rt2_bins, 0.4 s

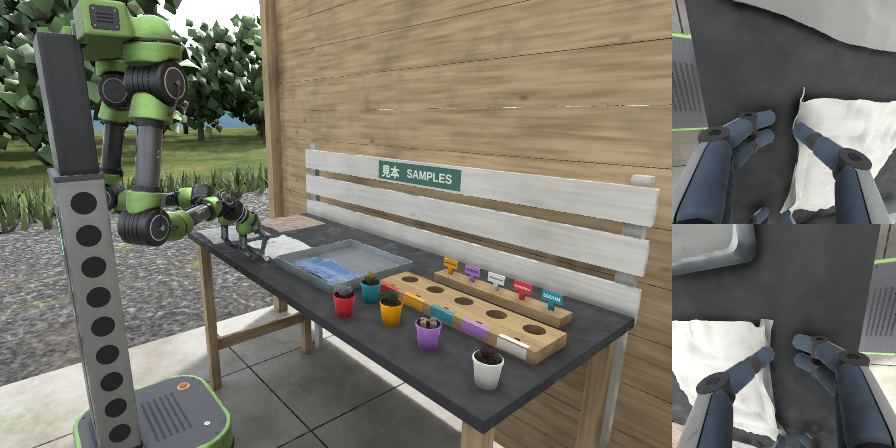R 404 -84 827, 25 0 -97, -97 -1 -25, 21, tips 0 -20 146, 12 18 147, -12 18 147. L 404 83 827, 25 0 -97, 97 0 25, 19, tips 0 19 145, 12 -18 147, -12 -18 147. Base. Camera -247 -1469 1320, 57 78 -25, 81 -59 -1

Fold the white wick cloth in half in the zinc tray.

0 118 128 156 129 133 128 214 128 128 128 128 128 128 128 128 128 118 128 156 128 133 128 216 128 128 128 128 128 128 128 128 128 128 128 128
